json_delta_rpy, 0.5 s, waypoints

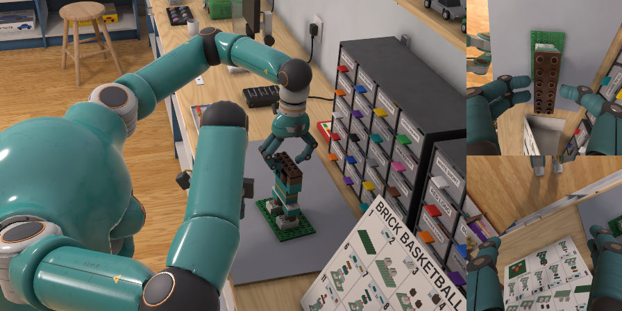R 366 -102 278, 0 1 -100, 9 100 1, 126, tips 0 -75 146, 12 74 147, -12 74 147. L 473 275 174, -3 -1 -100, 90 43 -3, 37, tips 0 29 130, 12 -25 131, -12 -25 131. Base. Camera 446 -827 955, -8 82 -57, 100 9 -1

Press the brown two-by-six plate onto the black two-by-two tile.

{"right": {"position": {"x": -0.3, "y": -0.1, "z": 0.0}}, "left": {"position": {"x": 0.0, "y": 0.0, "z": 6.0}, "grip": 0.33, "thumb": {"thumb_x": 0.0, "thumb_y": 1.8, "thumb_z": 0.1}, "index": {"index_x": 0.0, "index_y": -3.1, "index_z": -0.1}, "middle": {"middle_x": 0.0, "middle_y": -3.1, "middle_z": -0.1}}, "base": {"forward": -0.8, "left": 0.0, "turn_left": 0.0}}
